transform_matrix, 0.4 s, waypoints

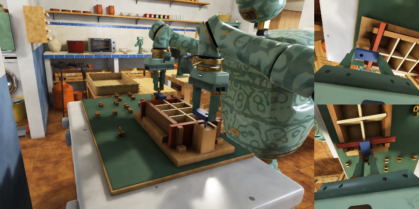R 457 -138 143, 0 0 -100, 98 19 0, 16. L 430 163 144, 0 0 -100, 9 -100 0, 64. Base. Camera 740 632 347, -32 -89 -32, -94 33 4
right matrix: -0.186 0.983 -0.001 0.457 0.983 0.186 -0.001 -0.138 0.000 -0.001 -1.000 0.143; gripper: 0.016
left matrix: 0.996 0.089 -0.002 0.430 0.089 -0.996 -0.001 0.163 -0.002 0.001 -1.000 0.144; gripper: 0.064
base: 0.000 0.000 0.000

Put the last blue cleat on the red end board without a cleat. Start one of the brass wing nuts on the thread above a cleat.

right matrix: -0.186 0.983 -0.001 0.457 0.983 0.186 0.006 -0.138 0.007 0.000 -1.000 0.143; gripper: 0.000
left matrix: 0.996 0.089 -0.003 0.430 0.089 -0.996 -0.001 0.163 -0.003 0.001 -1.000 0.139; gripper: 0.054
